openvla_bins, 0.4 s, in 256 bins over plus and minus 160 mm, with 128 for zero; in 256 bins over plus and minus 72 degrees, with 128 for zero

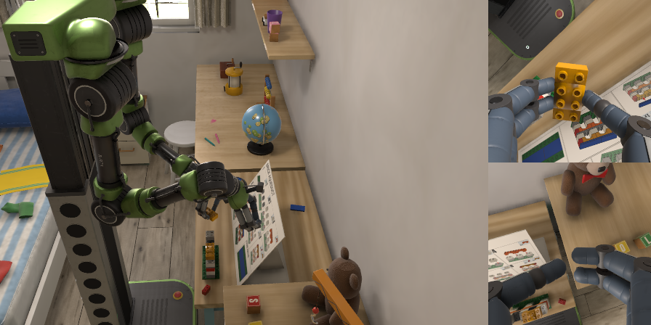R 38 175 1245, 49 76 42, -14 54 -83, 6, tips 0 -12 129, 12 11 130, -12 11 131. L -134 193 1690, -4 80 60, 66 -43 61, 25, tips 0 21 144, 12 -22 146, -12 -22 146. Base. Camera 1305, 2 -80 -61

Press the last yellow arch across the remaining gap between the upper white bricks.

128 128 128 128 128 128 13 128 128 128 128 128 128 128 128 128 133 161 78 126 170 161 21 128 128 128 128 128 128 128 128 128 128 128 128
